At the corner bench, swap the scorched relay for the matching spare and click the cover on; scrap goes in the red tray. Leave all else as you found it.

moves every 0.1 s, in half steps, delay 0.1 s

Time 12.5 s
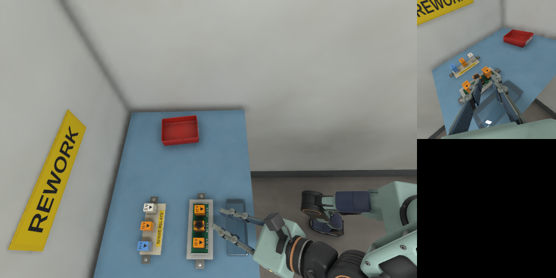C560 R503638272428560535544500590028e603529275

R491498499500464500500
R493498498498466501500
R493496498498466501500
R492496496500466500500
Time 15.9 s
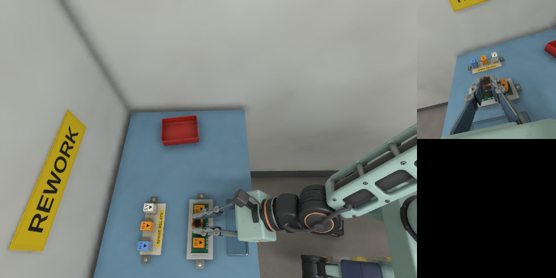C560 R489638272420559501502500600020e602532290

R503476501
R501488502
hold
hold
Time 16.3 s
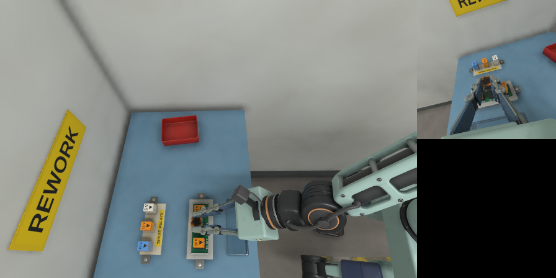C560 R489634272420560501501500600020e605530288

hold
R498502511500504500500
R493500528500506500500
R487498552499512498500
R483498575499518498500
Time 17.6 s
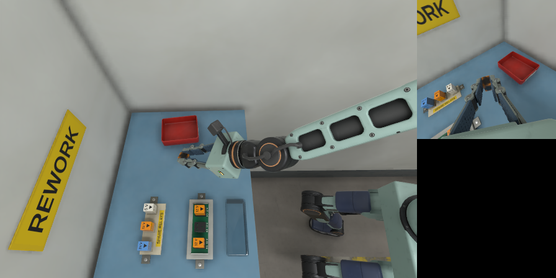C560 R478634322428561532541501591020e595536291

R476512603502524499500
R477516600500524500500
R479518593501524502500
R481518582503520501500
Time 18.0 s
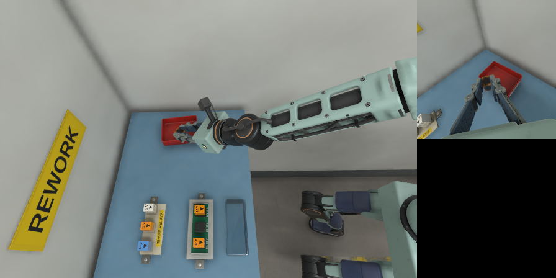C560 R473637342434562543555501584020e588540292

R486514559502514499500
R490508536500510500500
R497502514
R500500504
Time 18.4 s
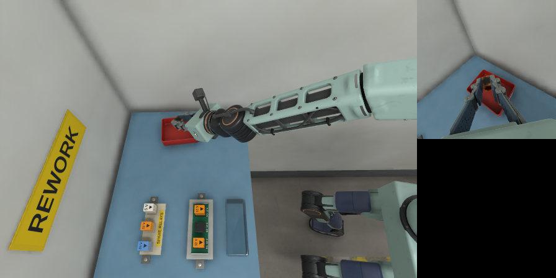C560 R470640353438561549563500578020e581546294

hold
hold
R500514500
R500528500499500498500
R500542500
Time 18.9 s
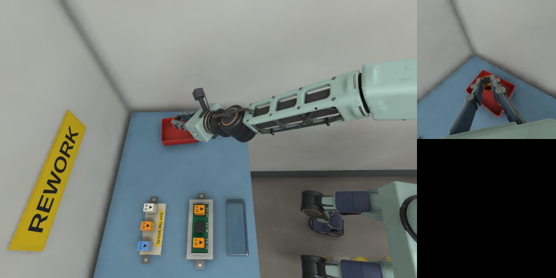C560 R471642353439561549563500578020e580548295

R500546500
R502540499
R499524498
R499510498
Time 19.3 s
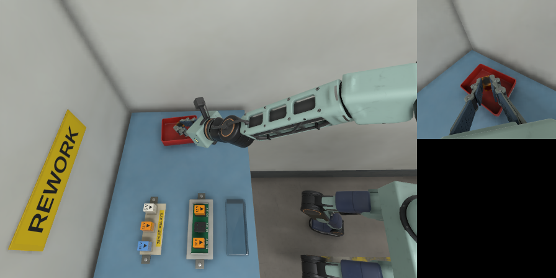C560 R471651353439562549563500578020e577551298

hold
hold
R500504500498500501513
hold
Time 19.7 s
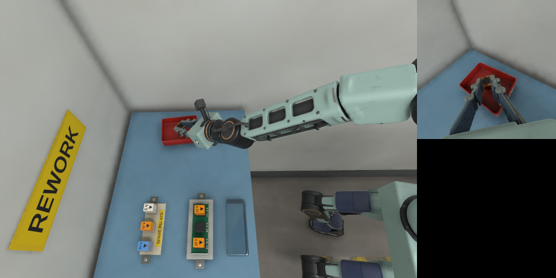C560 R471651353439561549563500578022e577551298

hold
hold
R500500500
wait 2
R502488499
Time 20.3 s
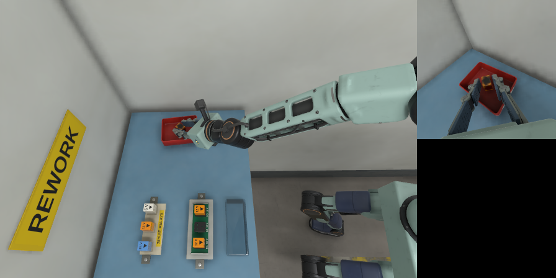C560 R471651353439562549563500578034e577551298

R503474497
R507452489500498500500
R507440478499496498500
R502450448500488500500
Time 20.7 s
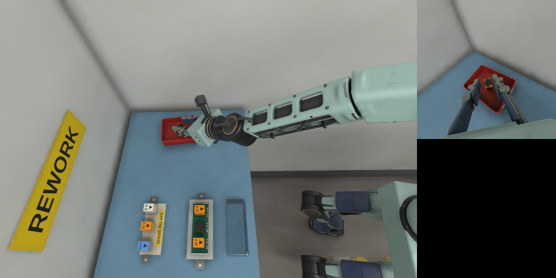C560 R472644352438562549562501578034e580548296

R493476417500482500500
R489494402500478500500
R488500398500476500500
R488504398500474500500
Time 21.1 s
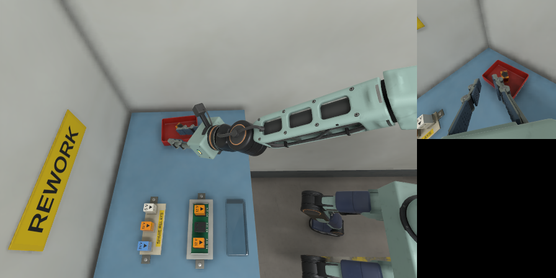C560 R470639331431562538549500587034e585542289

R486504399501474502500
R486502400501476502500
R486502400500476500500
R487502396500474500500
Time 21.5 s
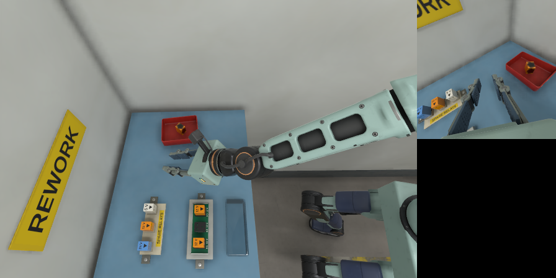C560 R467640309425561525532500595034e587541289

R486502399498474501500
R486504400498474501500
R488504400500476500500
R489502408501478502500
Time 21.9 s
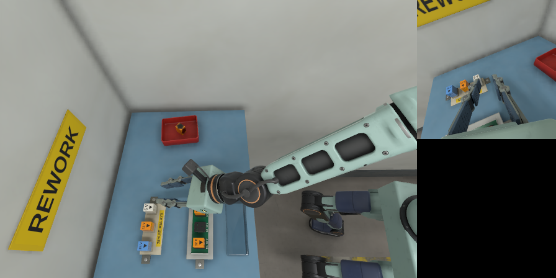C560 R464640290422561512516500599034e586541289

R489500419499480503500
R492502445498486501500
R495500463500490500500
R498500484500494500500
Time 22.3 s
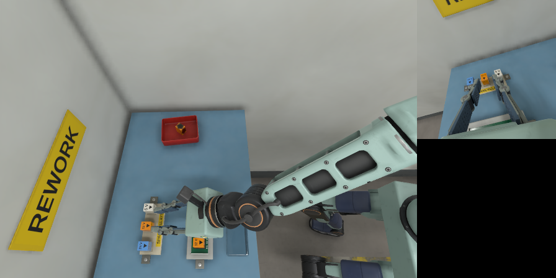C560 R462641274420560503503500600034e584542288

hold
R500500500
hold
hold
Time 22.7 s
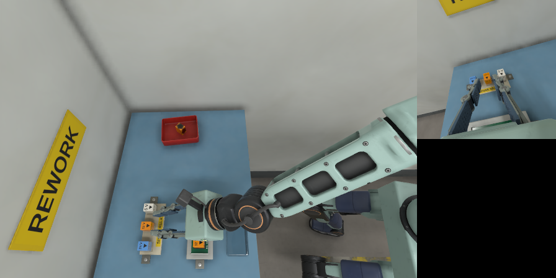C560 R462641273420560501501500600034e584542288

hold
R494508500
R485518499
R477528500
R472530500
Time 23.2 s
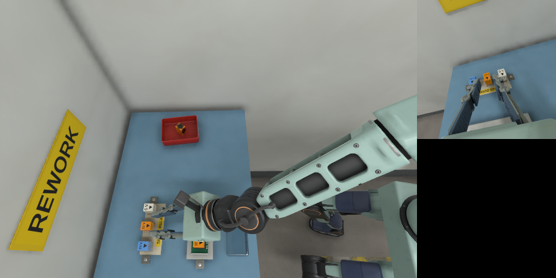C560 R460643273420560501501500600034e582544288

R470528500
R472524500
R477520500
R481516501500500500481
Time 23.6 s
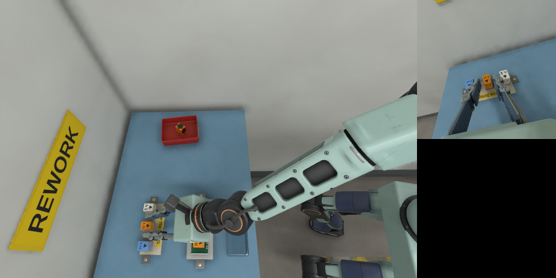C560 R453650273420560501501500600034e574551289

R487510500
hold
hold
hold
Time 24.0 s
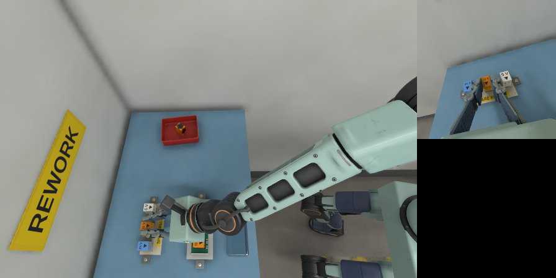C560 R452651273420560501501500600021e573552289

hold
hold
R500488500500500500490
R500476500
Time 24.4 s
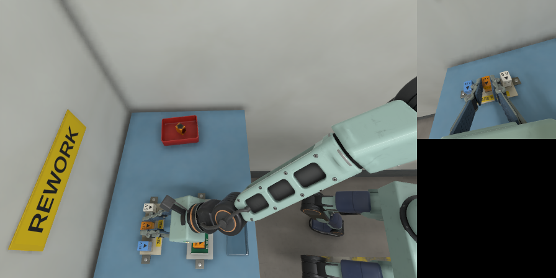C560 R452650273420560501501500600021e573552289

R504458499
R513446500
R537448501
R562462500
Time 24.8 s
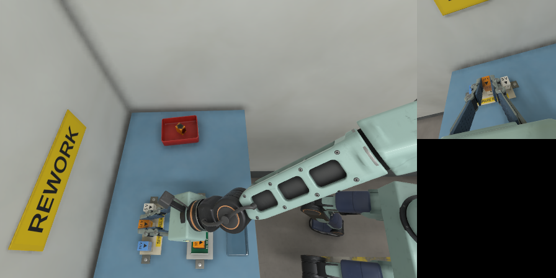C560 R455640273420560501501500600020e580544284

R583482499
R591496498
R593504497
R587508500
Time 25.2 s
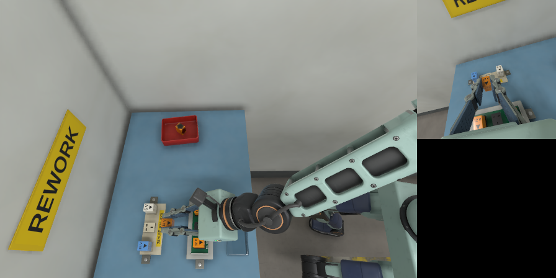C560 R474638273420560501502500600020e593537290

R575516500
R559522499
R540522498
R525516499500500500500
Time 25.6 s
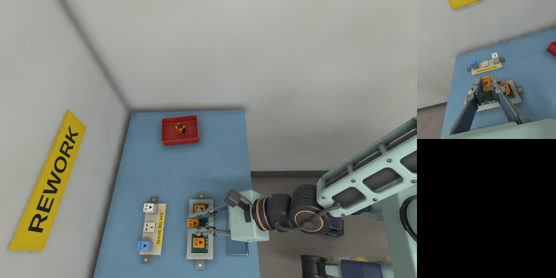C560 R488641272420560501502500600020e599534293

R513510500
hold
hold
hold
hold
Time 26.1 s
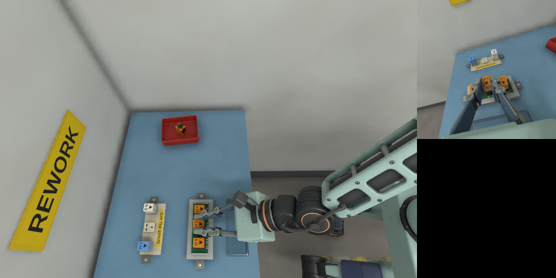C560 R489643272420560501502500600020e599535293

hold
hold
R498500501
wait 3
R500506500
R500512500
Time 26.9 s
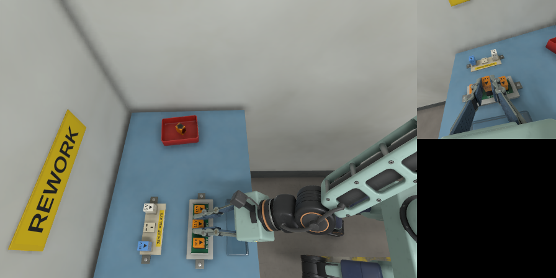C560 R489643272420560501502500600020e598535294

R500514500
R500512500
R500508500
R498508501
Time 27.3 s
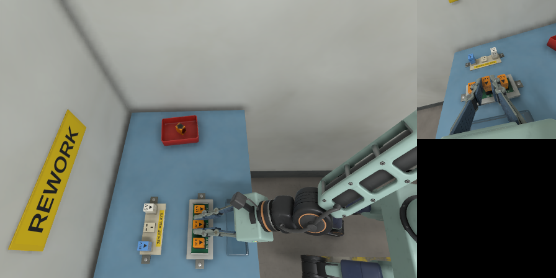C560 R489646272420560501501500600021e596536295

R498512501501500497500
R496516501
R496520501
R496522501500500496500
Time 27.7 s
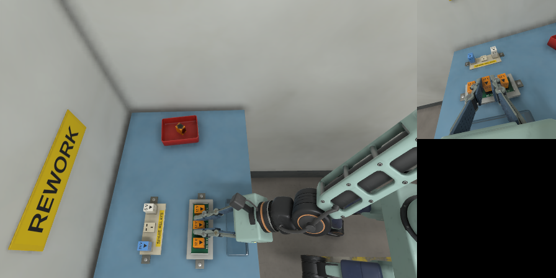C560 R489646272420560501501499600020e595537295

R496522501
R496522501
hold
R496522501499502496500
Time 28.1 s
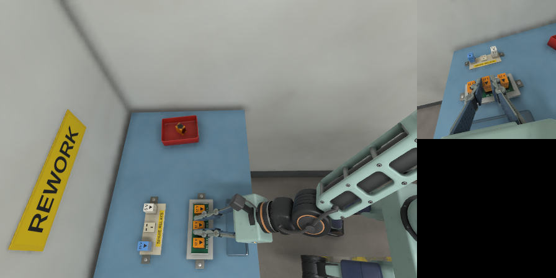C560 R489647272421561502501499600020e595537295

hold
R496522501499500496500
hold
hold
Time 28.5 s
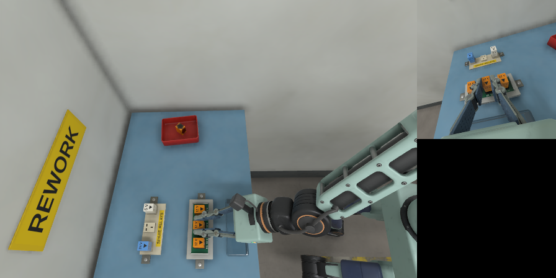C560 R489647272421561502502499600020e595537295

R494526502
R494532502500500494500
R492536501
R492536501
R492534501500500494500
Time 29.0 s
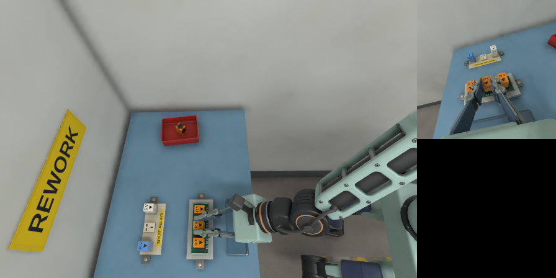C560 R489647272421561502502499600020e594538295

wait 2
R494524502499500496500
R496514501499500498500
R500504500500500500500
R501496502499502503500
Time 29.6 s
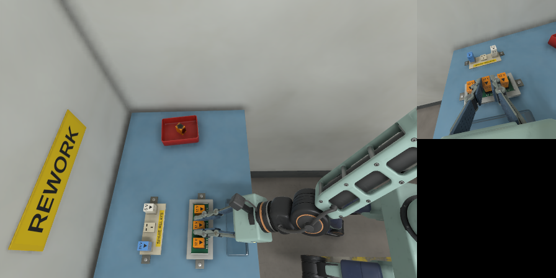C560 R489647272421561501501500600020e595537295

hold
R501494502501500502500
hold
hold
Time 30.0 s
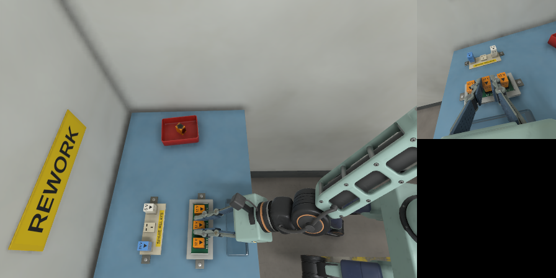C560 R489647272420560501502500600020e595537296

R500498500501500502510
R500500500501500502508
hold
hold
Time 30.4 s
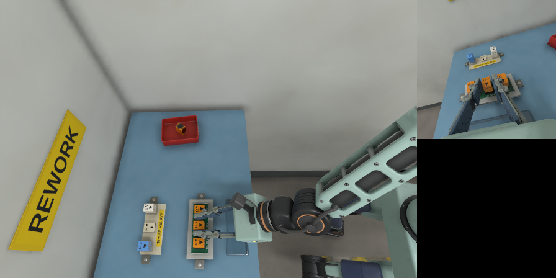C560 R489647273420560501502500600029e595537296

hold
R500502500
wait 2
R506490500
R513476500499502498500
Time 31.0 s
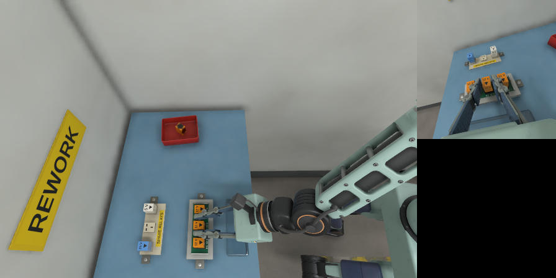C560 R489647272420560501501500600029e596537296

R523460500502506499500
R529454498502512499500
R525468497500522500500
R516490498500532500500
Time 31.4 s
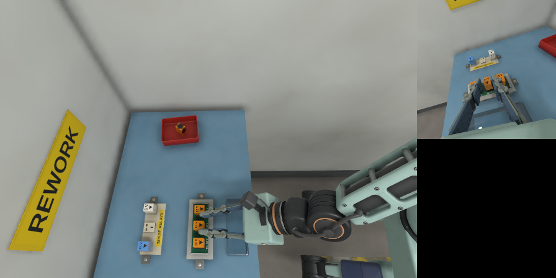C560 R494638272420560509511500599029e604530286

R512502498500536500500
R514502497503536501500
R515502499503538501500
R515504499502538499540
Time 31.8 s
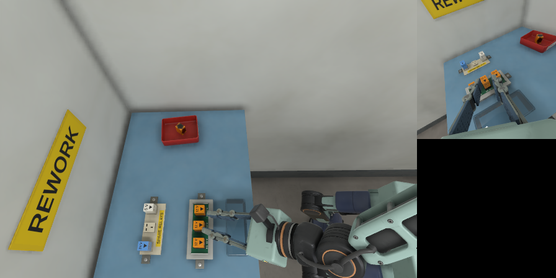C560 R497638272425559530537499593029e600531279

R514504497500536500540
R514502497500536500540
R514502497500536500540
R514502497502536499500
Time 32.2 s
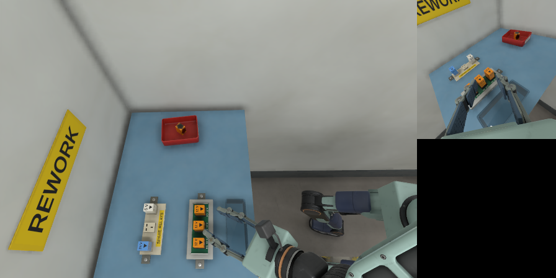C560 R500639271435559547558499581060e595533275

R514502497503538501500
R513502495501536502500
R513502495501536502500
R514500497500536500500
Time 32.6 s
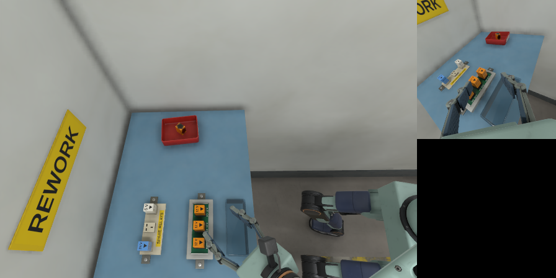C560 R503639270452558565580500560080e584540270

R513502495500536500500
R514500497503536501500
R516502496503536501500
R515502494500536500500e463534486
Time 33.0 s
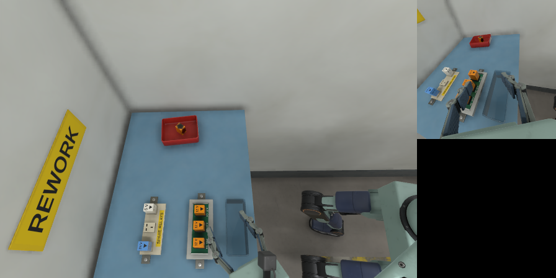C560 R507639269471558576593500536080e577546265

R513502495500536500500
R514502497503536501500
R513502495503532501500
R513502495500530500500
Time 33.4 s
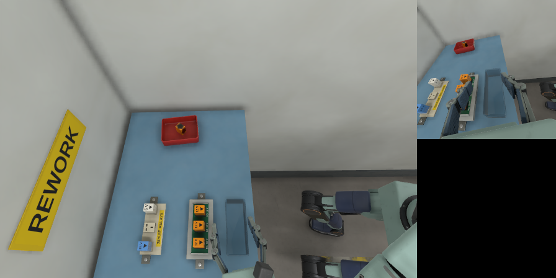C560 R509640268490558581599500513080e571552263

R507500497500522500500
R504500499501514502500
hold
hold
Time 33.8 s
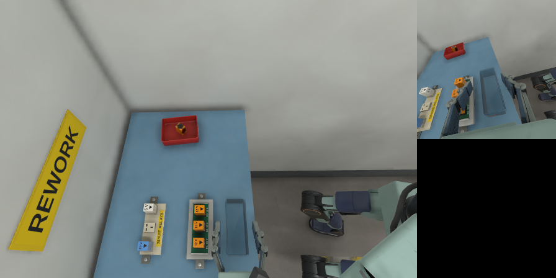C560 R511640267501558582600500498080e568556260

hold
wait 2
R501506508
R502516516
R503530525
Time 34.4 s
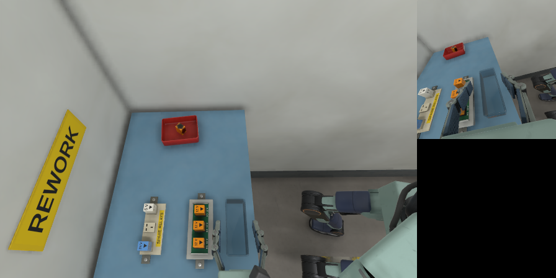C560 R511642269501557582600500498080e568556261

R503542526499500498500
R503546520
R501544508
R501536502
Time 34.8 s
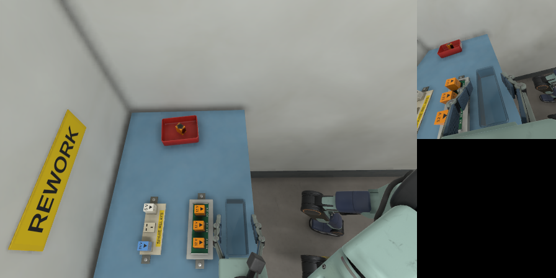C560 R512651273502558582600499498080e565559262

R500528500500500500470
R500518500e491514503
hold
R500502500
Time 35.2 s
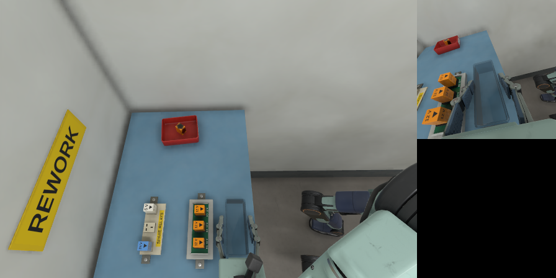C560 R512655273502557582600499498056e563562262

hold
hold
R500502500500500500491
hold
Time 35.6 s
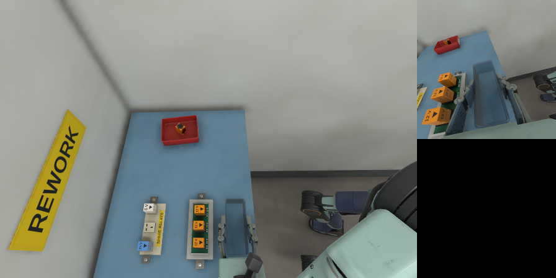C560 R512655273502557582600499498055e563562262

hold
hold
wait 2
R500490500
R499472498
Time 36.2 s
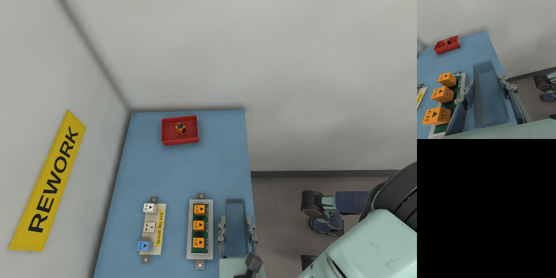C560 R512654273502557582600499498055e563562262

R496442500
R487422500
R460424500
R427442499
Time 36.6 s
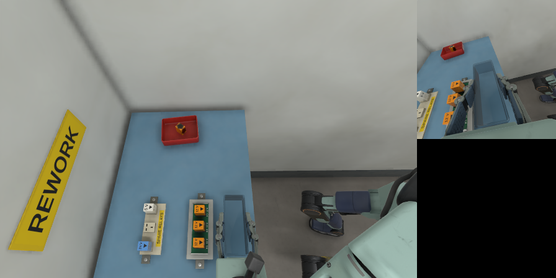C560 R508640273502558581600500498055e567557263

R406470501
R404496501
R425524500e460570483
R453544500
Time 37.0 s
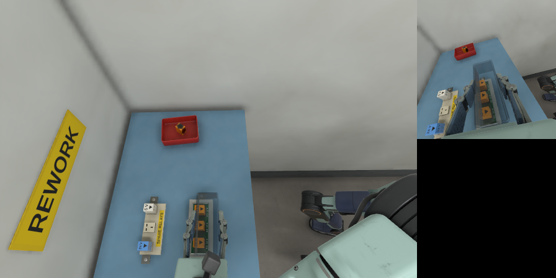C560 R489638273503558582600499497055e559570258

R477546502
R493536498
R500518500
hold
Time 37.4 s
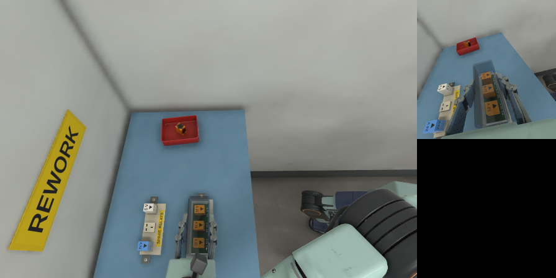C560 R486645273502557582600499498055e556575257

hold
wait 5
R502498499
hold
hold
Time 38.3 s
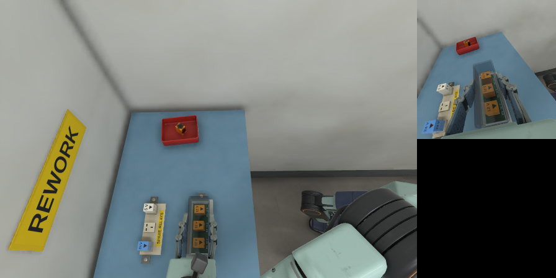C560 R487645274502557582600500498055e557575258

hold
R500504500
R500510500
R500514500
R500516500
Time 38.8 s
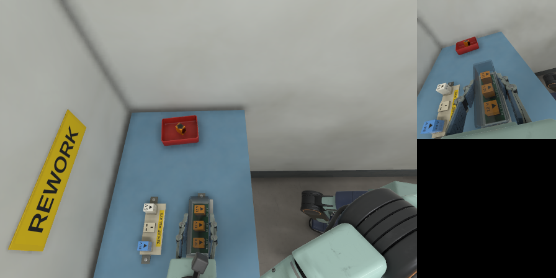C560 R487647274502557582600499498055e556576258

R500514500
R500512500
R500512500
R501512502
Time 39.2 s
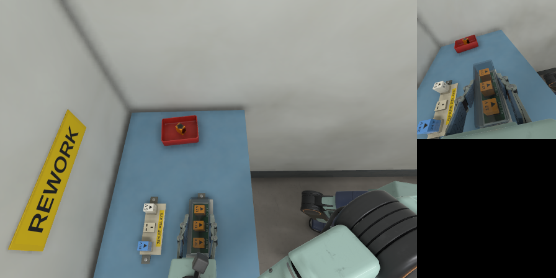C560 R487649274502557582600500498055e556577257

R501508502
hold
hold
R501510502
R501516504
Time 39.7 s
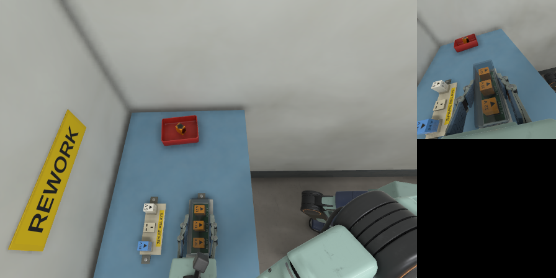C560 R487651274501557582600500499055e555577257

R501520504
R500524504499500498500
R500524504
R502524506
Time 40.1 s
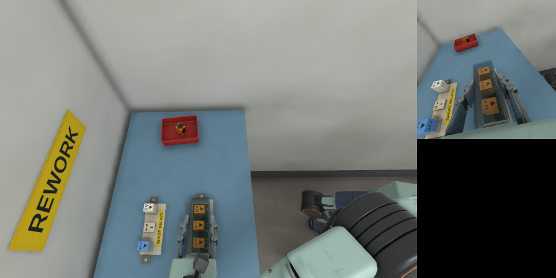C560 R486651274501557582600500499055e555578257

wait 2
R501518504
R501512502
R500504500
R501498497
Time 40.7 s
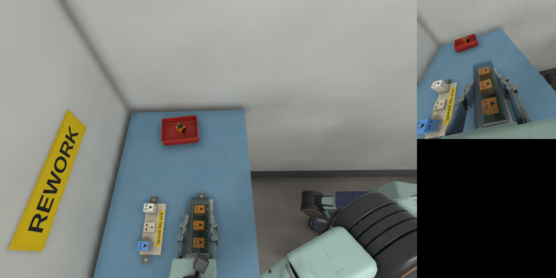C560 R486651274501557582600500499055e555578257

R501496497
hold
hold
R502498499499500498521
R502500499
